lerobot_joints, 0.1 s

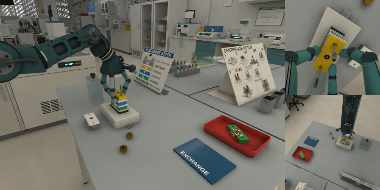R joints -25 19 86 -15 -65 -156, 526 183 113, 4 3 -100, -100 -5 -5, 40, tips 0 -37 153, 20 12 150, -21 12 150. Torso joints 835. Base. Camera 328 -419 385, 44 80 -41, 88 -48 0
{"j1.pos": -25.3, "j2.pos": 18.8, "j3.pos": 86.1, "j4.pos": -15.3, "j5.pos": -64.9, "j6.pos": -155.8, "grip.pos": 27, "thumb_x.pos": 0.0, "thumb_y.pos": -36.6, "thumb_z.pos": 152.9, "index_x.pos": 20.4, "index_y.pos": 11.8, "index_z.pos": 149.6, "middle_x.pos": -21.0, "middle_y.pos": 12.1, "middle_z.pos": 149.9, "t1.pos": 834.5, "forward.pos": 0.0, "left.pos": 0.0, "turn_left.pos": 0.0}

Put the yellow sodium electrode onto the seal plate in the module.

{"j1.pos": -25.3, "j2.pos": 18.8, "j3.pos": 86.5, "j4.pos": -15.3, "j5.pos": -65.4, "j6.pos": -155.9, "grip.pos": 31, "thumb_x.pos": 0.0, "thumb_y.pos": -40.1, "thumb_z.pos": 152.9, "index_x.pos": 25.4, "index_y.pos": 14.3, "index_z.pos": 150.1, "middle_x.pos": -25.5, "middle_y.pos": 14.6, "middle_z.pos": 150.4, "t1.pos": 834.5, "forward.pos": -0.1, "left.pos": 0.0, "turn_left.pos": 0.0}
